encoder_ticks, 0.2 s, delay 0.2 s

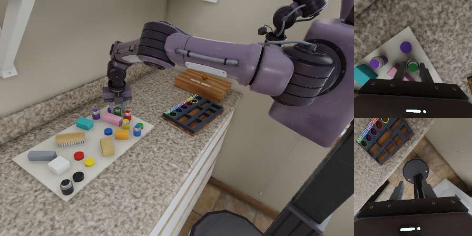R joints 152 31 -110 143 -54 41 -131, 267 -78 291, 0 0 -100, -39 -92 0, 48. L joints 91 32 -123 51 -53 19 98, 655 327 42, 16 -6 -98, -33 -94 0, 36. Torso joints 866. Base. Camera -37 670 577, 56 -59 -59, -65 -75 13
3772,2397,792,3671,1435,2517,558,48,3079,2409,650,2630,1444,2263,3168,36,866,0,0,2048

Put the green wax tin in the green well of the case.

3772,2397,793,3671,1435,2517,558,48,3093,2417,653,2643,1431,2262,3167,0,866,0,0,2048
